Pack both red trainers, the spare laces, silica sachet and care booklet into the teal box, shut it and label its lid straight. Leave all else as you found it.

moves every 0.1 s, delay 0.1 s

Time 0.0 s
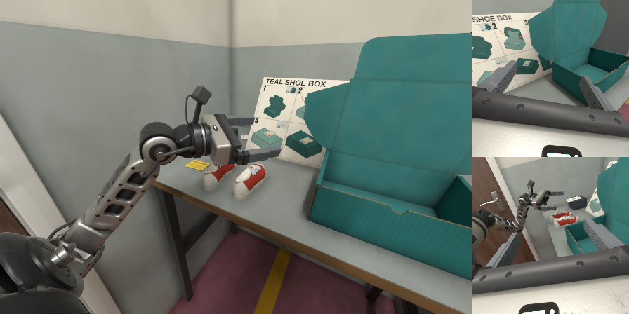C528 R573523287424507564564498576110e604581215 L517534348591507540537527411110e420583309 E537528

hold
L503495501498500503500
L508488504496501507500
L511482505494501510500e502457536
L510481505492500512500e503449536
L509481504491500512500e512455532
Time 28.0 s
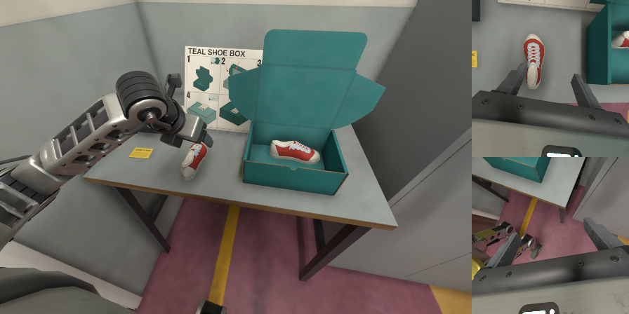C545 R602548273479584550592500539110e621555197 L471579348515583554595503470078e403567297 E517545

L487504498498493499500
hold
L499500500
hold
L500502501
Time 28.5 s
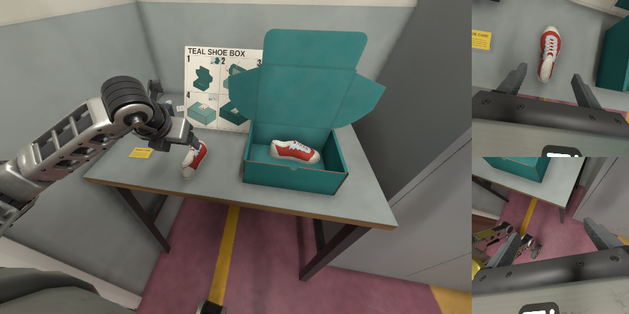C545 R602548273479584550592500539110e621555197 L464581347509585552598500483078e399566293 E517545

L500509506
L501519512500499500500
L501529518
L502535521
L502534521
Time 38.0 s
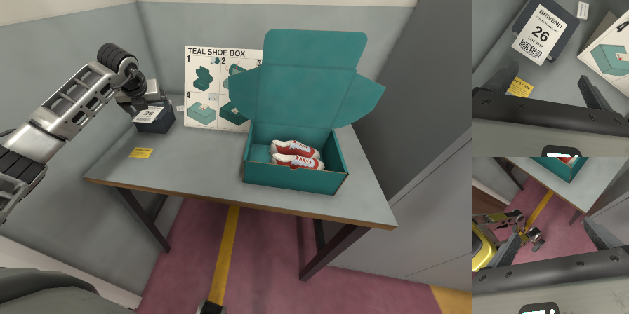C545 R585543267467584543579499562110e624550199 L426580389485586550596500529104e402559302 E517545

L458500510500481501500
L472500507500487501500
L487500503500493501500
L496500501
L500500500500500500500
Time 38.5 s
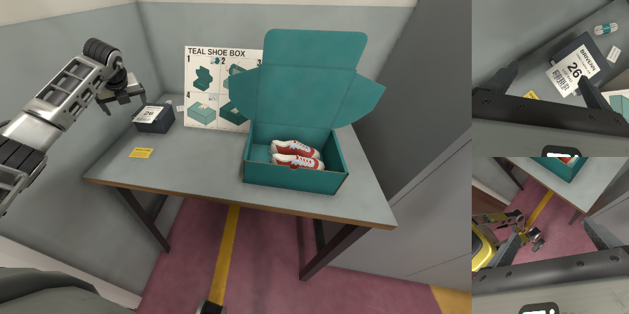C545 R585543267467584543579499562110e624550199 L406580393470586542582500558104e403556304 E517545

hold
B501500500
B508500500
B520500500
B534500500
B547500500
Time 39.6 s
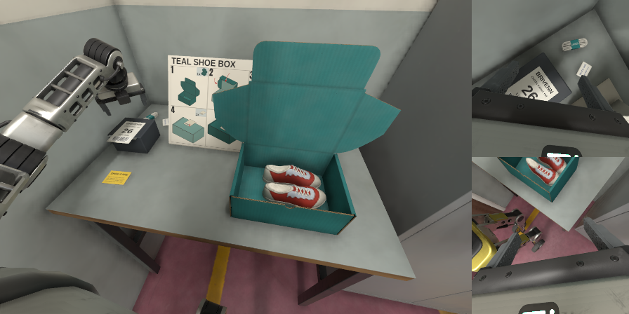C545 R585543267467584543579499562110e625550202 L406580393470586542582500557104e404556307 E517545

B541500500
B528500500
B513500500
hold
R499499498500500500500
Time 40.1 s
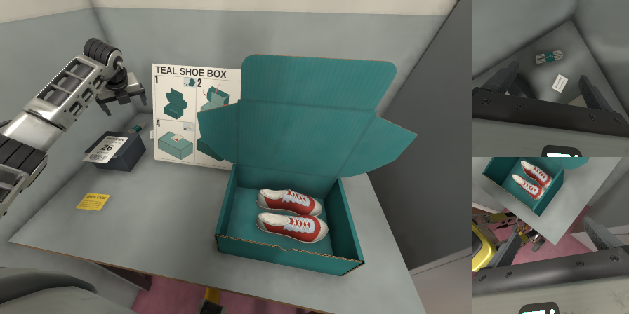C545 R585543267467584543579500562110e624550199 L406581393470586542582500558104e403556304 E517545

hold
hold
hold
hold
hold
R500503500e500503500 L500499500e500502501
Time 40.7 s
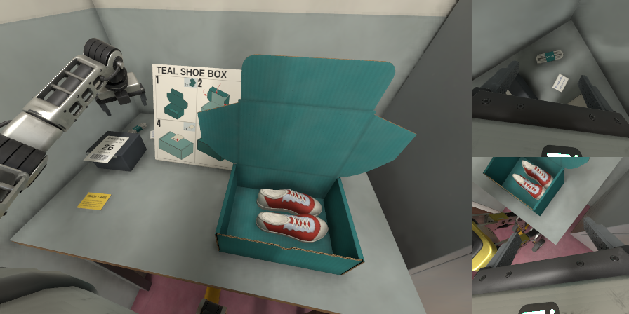C545 R585543268467584543579500562110e624550199 L406580393470586542582500558104e403556304 E517545

R500508500e500508500 Le500505502
R500512500e500512500 Le501508503
R500515500e500515500 Le501509504
R500517500e500517500 Le502510504
R500518500e500518500 Le502511504
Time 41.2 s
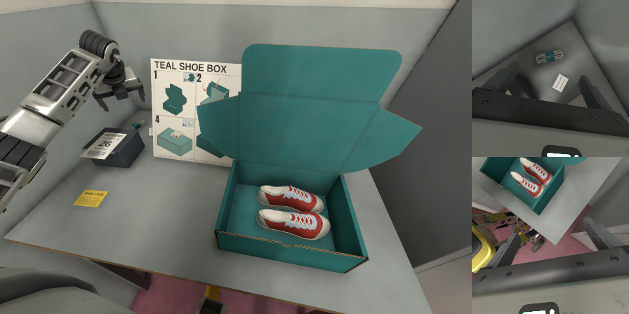C545 R585543267467584543579500562110e624550199 L406575393470586542582500557104e403554305 E517545

R500517500e500517500 Le502511504
R500515500e501514500 L500501500e502509504
R500511500e501510500 Le501507503
R500506500
hold
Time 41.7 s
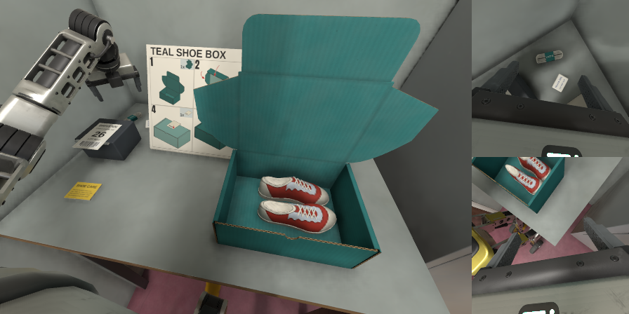C545 R585543268467584543579500562110e624549199 L406567393470586542582500558104e404550307 E517545

hold
hold
hold
hold
Le496495499
Le491488497
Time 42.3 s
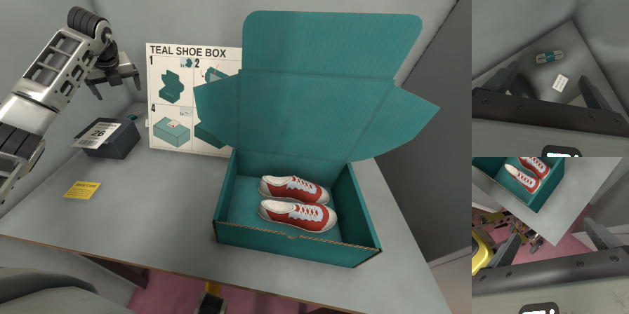C545 R585543268467584543579500562110e624550199 L406566393470586542582500558104e404550308 E517545

Le489484496
Le490482497
L500500500e491483496
Le492484496
Le493483497
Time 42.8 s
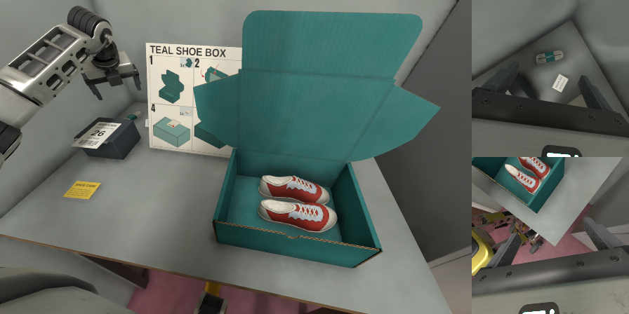C545 R585543268467584543579500562110e624549199 L406567393470586542582500558104e399542306 E517545

Le494484497
Le495485497
Le496485498
Le497487498
Le497487499
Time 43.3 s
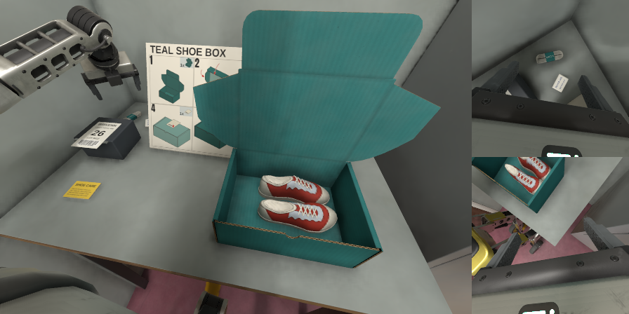C545 R585543268467584543579500562110e624549199 L407566393470586542582500557104e397534305 E517545

Re500501500 Le498485498
Le499486498
Le499486498
Le500486499
hold
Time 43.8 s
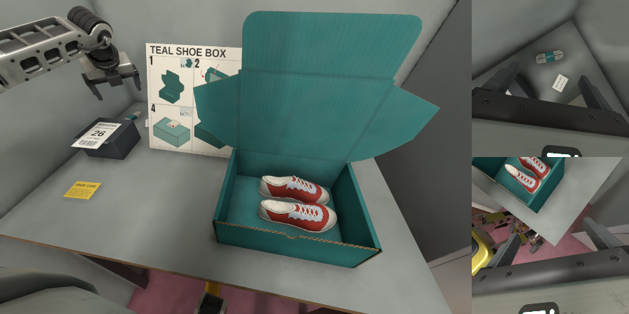C545 R585543268467584543579500562110e624550199 L406567393470586542582500558104e396527304 E517545

hold
hold
hold
L495507506500495500500
L490514512500488500500
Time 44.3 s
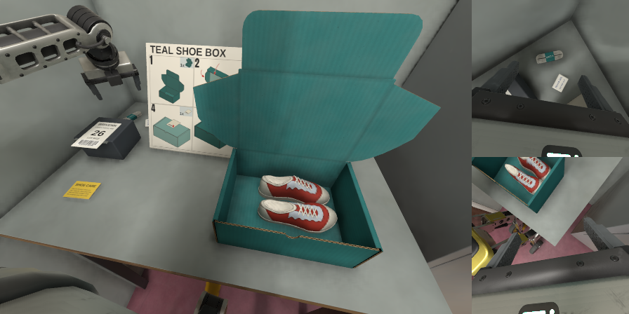C545 R585543268467584543579500562110e624549199 L406566393470586542582500558104e396524304 E517545

L486522519500482500500
L484527523500479500500
L485532521500480500500
L487536517500483501500
L492537511501489501500
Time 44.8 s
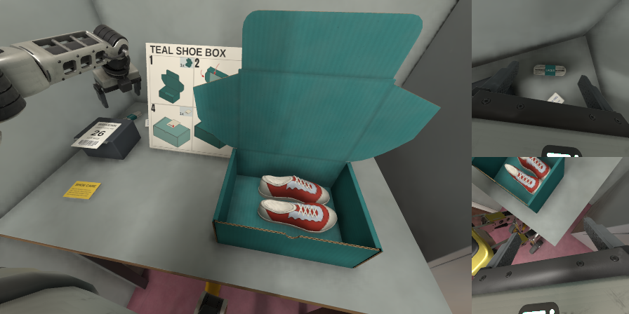C545 R585543267467584543579500562110e624550199 L399579403459586531560500580104e410528315 E517545

L497537505
L499531501
L500524500500500500467
L501514500
hold
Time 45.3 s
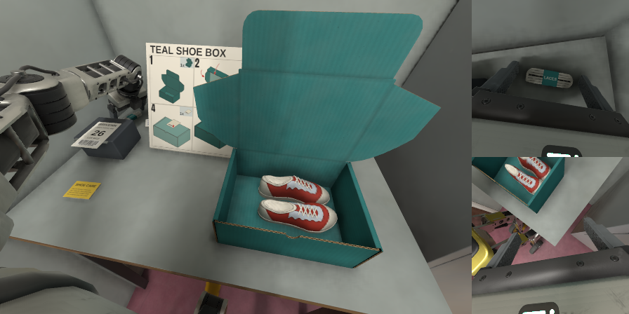C545 R585543268467584543579500562110e624550199 L397596406456586527552500585102e420537320 E517545

hold
hold
hold
L500488500
L500474499
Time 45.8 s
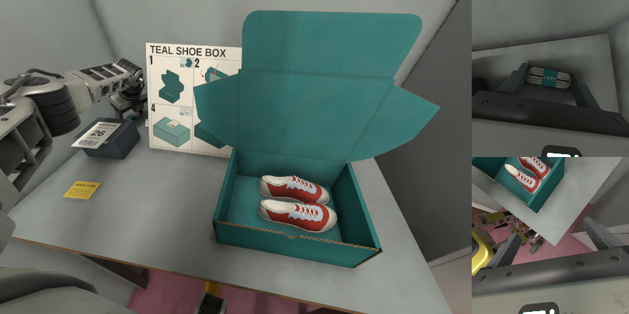C545 R585543268467584543579500562110e624550199 L397597406456586527552500585074e420538320 E517545

L501460499
L502454499
L502451499
L503452496
L505455485499504499500
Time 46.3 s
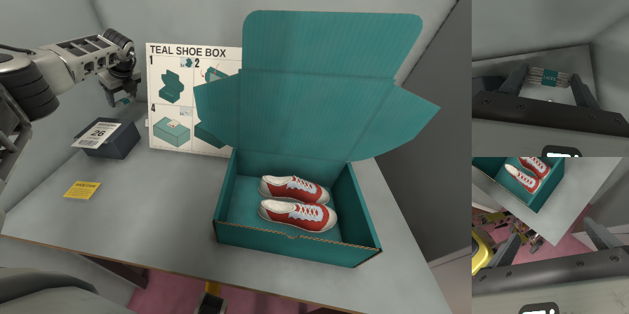C545 R585543268467584543579500562110e624550199 L398577405456586527552500585074e416528318 E517545

L508461472497508499500
L511473460495510499500e460486471
L514484454495512499500
L520491450494514498500
L527493447493515498500
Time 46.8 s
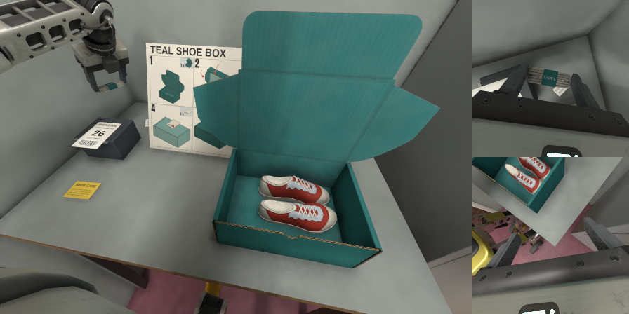C545 R585543268467584543579500562110e624550199 L403559389461587529564503577074e399520306 E517545

L535495447492516498500
L539497449492517497500
L543499452492516497500
L545500454493516498500
L547501455493516498500
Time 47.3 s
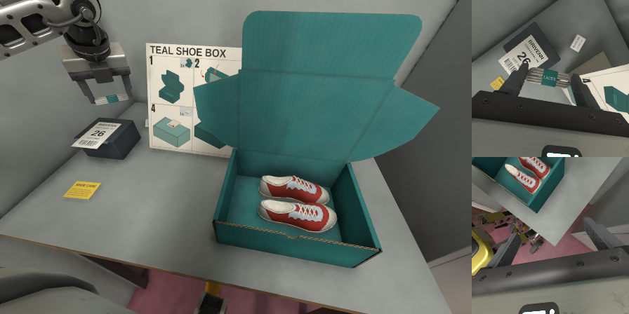C545 R585543268467584543579500562110e624550199 L419556365472592528582508557074e389522295 E517545

L548501455492516498500e504494504
L549502456492516498500e507492508
L550502457493516497500e511492512
L551503458492516497500e516491517
L552505459492516498500e522490522
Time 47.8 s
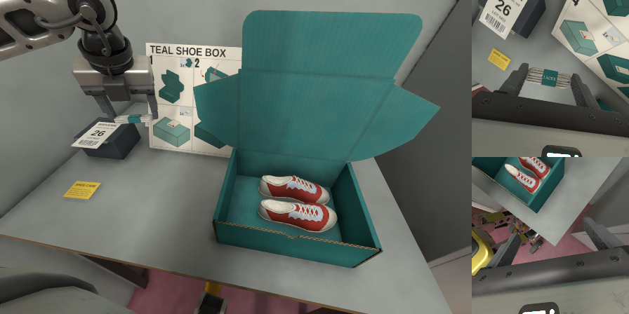C545 R585543268467584543579500562110e624550199 L446556339483596524596511526074e391519298 E517545

L554506461493516498500e527489525
L555507462492516497500e534489527
L556507464492516497500e540489528
L557509466492516497500
L558510468493516498500
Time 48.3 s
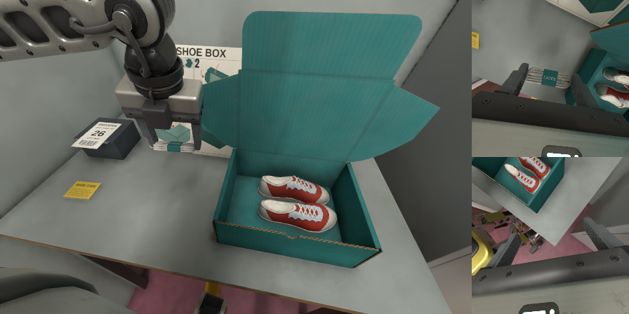C545 R585543268467584543579500562110e624550199 L474559319492598515600509496074e407513311 E517545

L558511470493516498500
L558512471492516497500
L557512472493516497500
L548510477494513497500
L536507482495509498500
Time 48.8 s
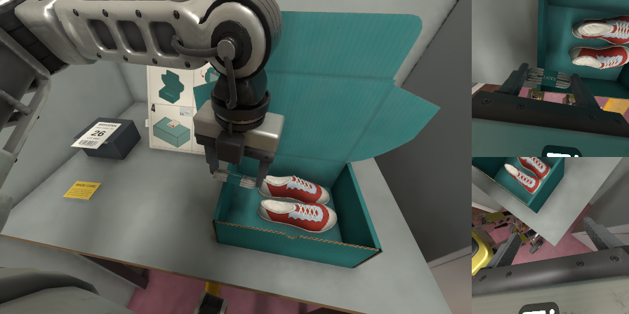C545 R585543268467584543579500562110e624550199 L504564303498600505594504466074e436513322 E517545

L522505489497506498500
L510503495
hold
hold
L500512501e501503500
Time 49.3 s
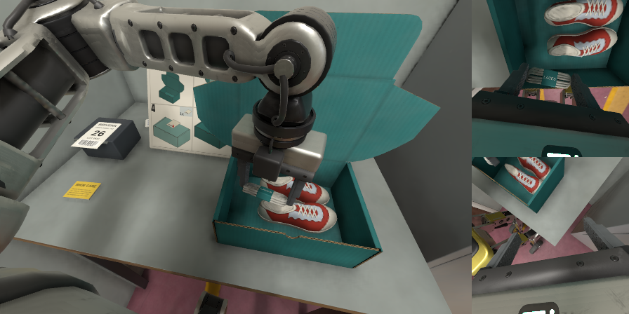C545 R585543268467584543579500562110e624550199 L514567298500600501590500457074e447514324 E517545

L500526501
L500538500
L500545500
L500545500
L500539500
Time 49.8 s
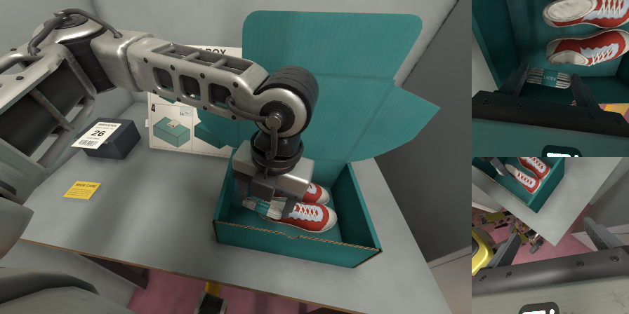C545 R585543268467584543579500562110e624550199 L514581299500600501591500458074e447521325 E517545

L500529500
L500520500500500500513
L500511500
hold
hold
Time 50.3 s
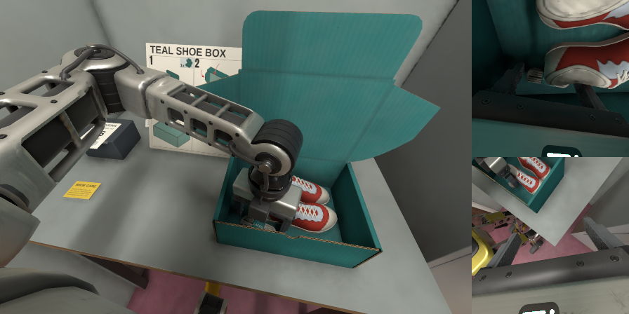C545 R585543268467584543579500562110e624550199 L514596299500600500590500457087e448529326 E517545

hold
hold
L500487501
L500474500
L500464500
L499459500
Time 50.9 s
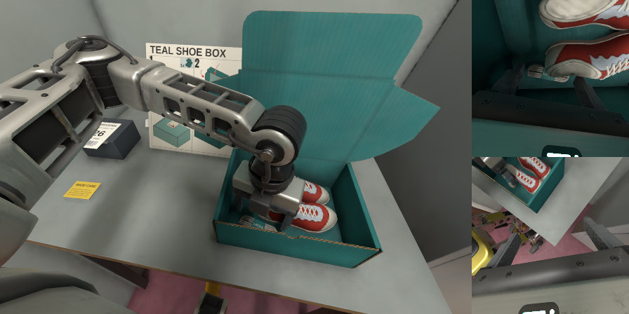C545 R585543268467584543579500562110e624550199 L514589299500600501590500457087e448527325 E517545

L493456503500499500500e491473496
L484457507500498500475
L470462514501495500500
L457469521502493500500
L451475526502492500500
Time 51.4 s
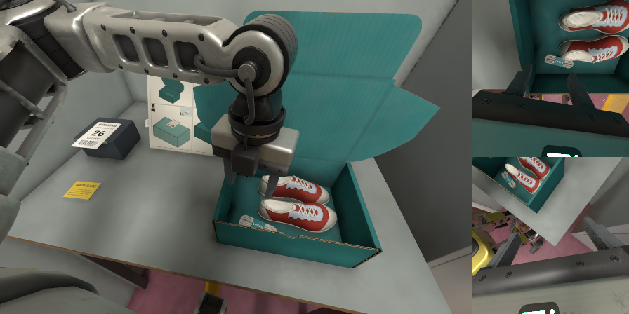C545 R585543268467584543579500562110e624550199 L505567303501600502593500462062e438515323 E517545

L450479529502491501500
L450485533502491501500
L450489537502491500500
L451493539502492500500
L452495540502492501500
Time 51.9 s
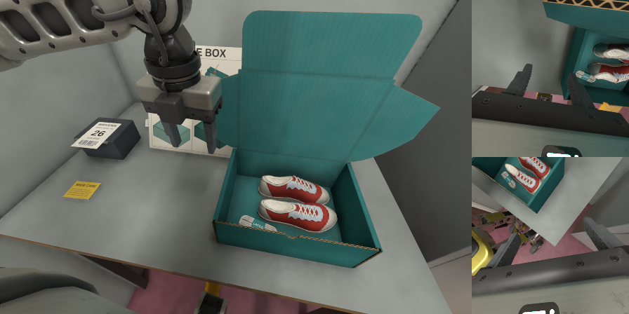C545 R585543268467584543579500562110e624550199 L478557320501600506597500478062e409515313 E517545

L453498542502491501500
L453499543502491501500e476506480
L454501543502492500500
L455501544503492500500
L455504544503491501500
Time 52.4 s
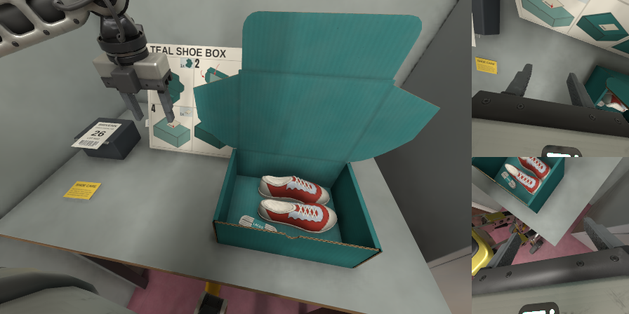C545 R585543268467584543579500562110e624550199 L453557342500600508600501493062e394520302 E517545

L455505545502491501500
L457508546502492500500
L458510547503492500500
L460513547503491501500
L462516548503491501500
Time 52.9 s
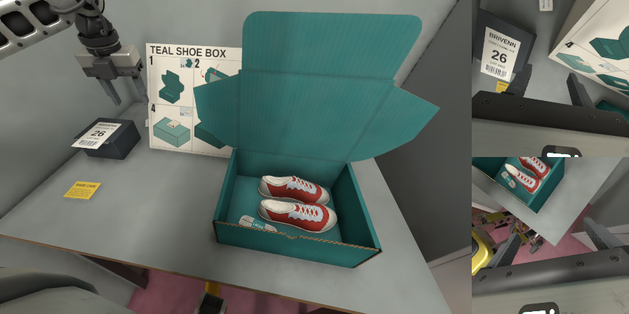C545 R585543268467584543579500562110e624550199 L429560366499599512600500508062e392523300 E517545

L464519549503492501500e516499515
L465521548503492501500
L469519544503492501500
L473519540503493501500
L478516534502494501500
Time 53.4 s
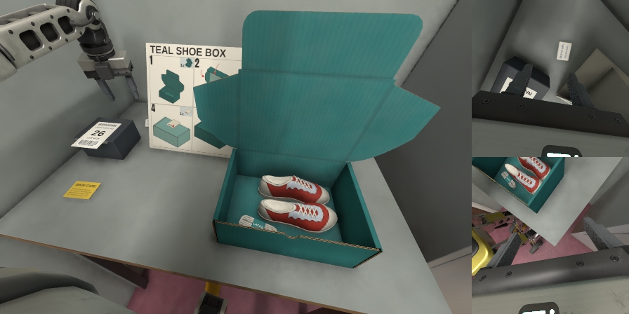C545 R585543267467584543579500562110e624550199 L411569390496599515597500523062e402523309 E517545

L483513528502496501500
L489508518502497501500
L495504509
hold
hold
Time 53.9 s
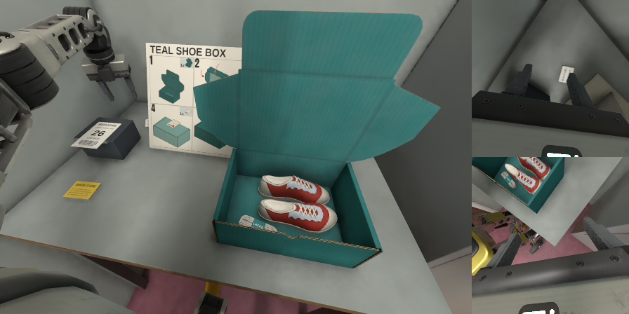C545 R585543268467584543579500562110e624550199 L404574399495599516596500529062e418525319 E517545

hold
L508510500
L516521499500499500500
L524532498
L529538497500498500500
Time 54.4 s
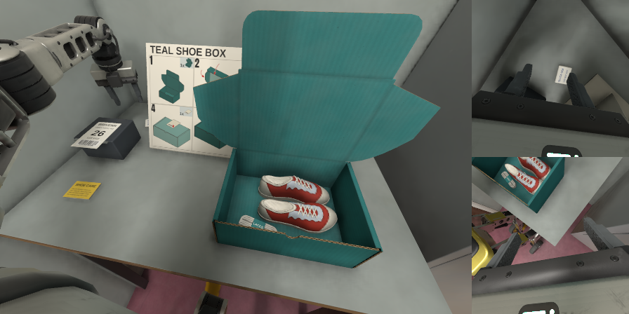C545 R585543268467584543579500562110e624550199 L409580399494598517595500530062e417527318 E517545

L526536497
L519530498
L510524499
L504519499
L501511500
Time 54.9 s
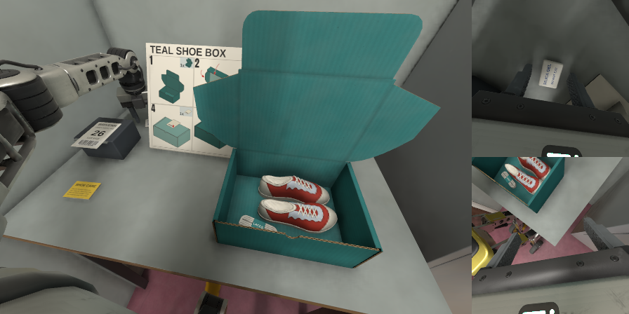C545 R585543268467584543579500562110e624550199 L419596398494598517595501531062e415534318 E517545

hold
hold
L500500500500500500467
hold
hold
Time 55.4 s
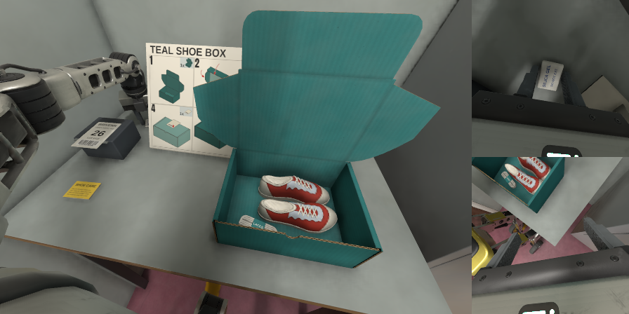C545 R585543268467584543579500562110e624550199 L419598398494598517595500531035e415536318 E517545

hold
hold
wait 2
L497488501
L494476501
L487469501
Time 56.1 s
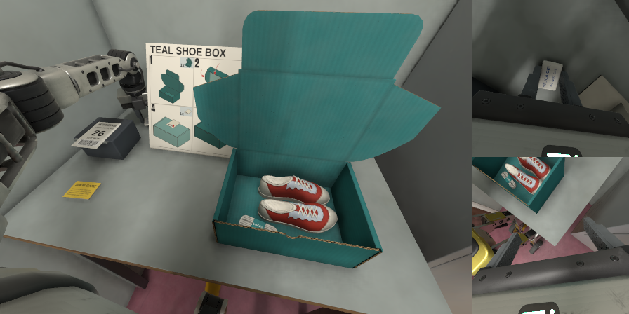C545 R585543267467584543579500562110e624550199 L418595398494598517595500531033e415535318 E517545

L480468502
L476467502
L478468500
L490474491500505500500
L502479481499510501500
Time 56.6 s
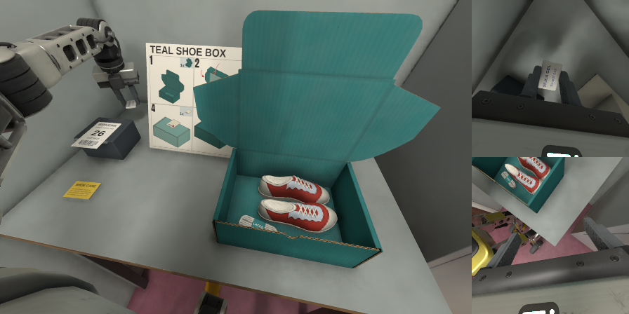C545 R585543268467584543579500562110e624550199 L408578399495598517595500531033e415528318 E517545

L513485471499514501500
L523491464498517501500
L529494459498519501500
L534494454498521501500
L537493450497523501500
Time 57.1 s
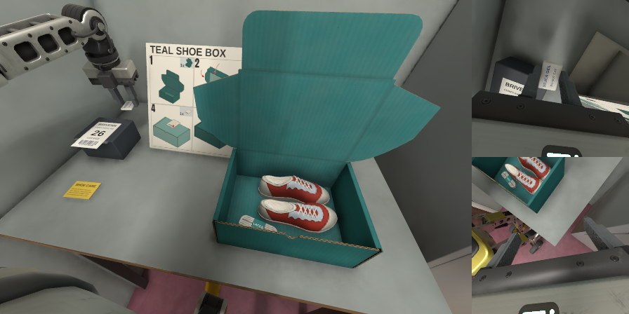C545 R585543268467584543579500562110e624550199 L418572381497599516600503501033e398526306 E517545

L538492448497524501500
L538492447497525501500
L538493447497525501500e490497487
L538493448497525501500e494494491
L538493448497524502500e497496496
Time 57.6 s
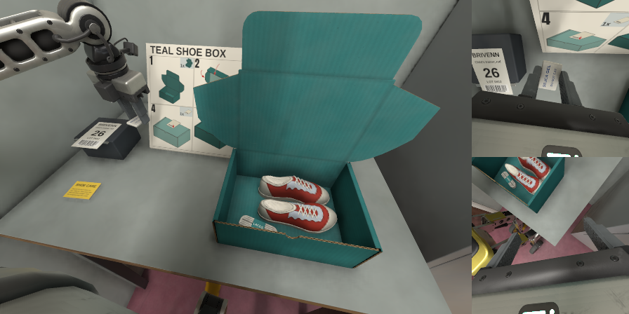C545 R585543268467584543579500562110e624550199 L438568354501599514591505458033e389526296 E517545

L539493447497524502500
L539492447497525501500
L540492449497525501500
L543494452497526502500
L547496456497527502500
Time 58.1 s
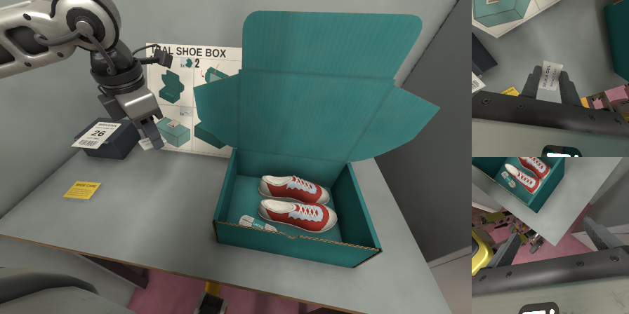C545 R585543268467584543579500562110e624550199 L459563326502600510563506422033e390523297 E517545

L551499463497528502500e537486534
L555501472496528501500e549486537
L560504483496528501500e557488537
L562507492497528501500
L561510501498527501500
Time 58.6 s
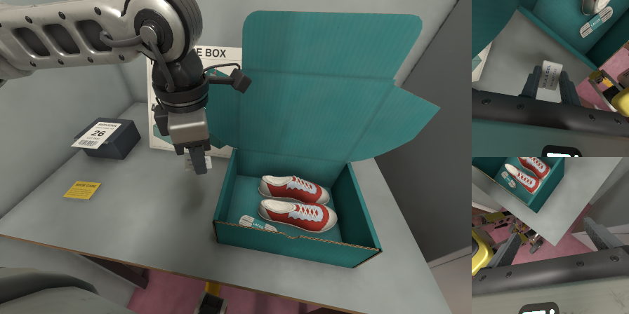C545 R585543268467584543579500562110e624550199 L484563312502600504522504402033e411517314 E517545

L557510506498524501500
L545509508498518501500
L531506506499511500500
L515503504500505499500
L505501501
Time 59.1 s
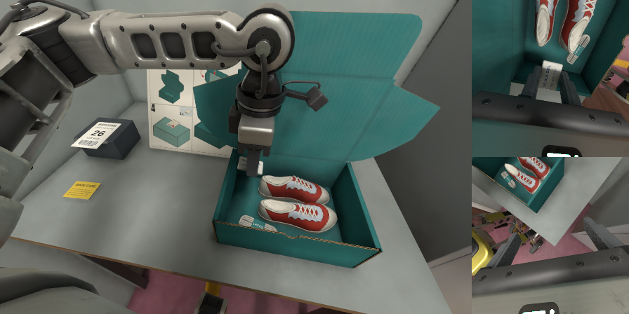C545 R585543268467584543579500562110e624550199 L510567314500600500483500401033e438518324 E517545

hold
hold
L500512500
L500526500
L500539500
L500545500
